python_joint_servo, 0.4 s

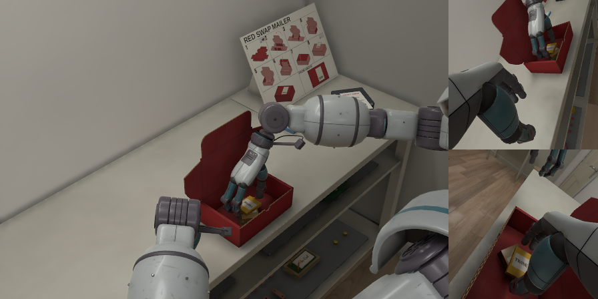R joints 79 38 -60 90 88 -68 -50, 720 -82 51, 0 -1 -100, 2 100 -1, 78, tips 21 9 154, 30 107 155, 6 107 154. L joints 60 60 -40 122 61 -63 5, 637 222 147, 6 3 -100, -73 68 -3, 60, tips 21 -18 153, 30 -98 155, 6 -99 154. Torso joints 444. Base. Camera -90 835 1154, 56 -57 -60, -71 -70 0
right.servo_j([1.375, 0.657, -1.056, 1.567, 1.533, -1.187, -0.869])
right.gripper.move(0.078)
right.move_thumb(0.021, 0.009, 0.154)
right.move_index(0.030, 0.107, 0.155)
right.move_middle(0.006, 0.107, 0.154)
left.servo_j([1.055, 1.043, -0.693, 2.131, 1.064, -1.099, 0.086])
left.gripper.move(0.060)
left.move_thumb(0.021, -0.018, 0.153)
left.move_index(0.030, -0.098, 0.155)
left.move_middle(0.006, -0.099, 0.154)
torso.move(0.444)
base.move(0.000, 0.000, 0.000)

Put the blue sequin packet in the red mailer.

right.servo_j([1.403, 0.761, -1.026, 1.719, 1.511, -1.173, -0.652])
right.move_middle(0.006, 0.106, 0.154)
left.servo_j([1.053, 1.042, -0.695, 2.132, 1.060, -1.100, 0.089])
left.gripper.move(0.061)
torso.move(0.445)
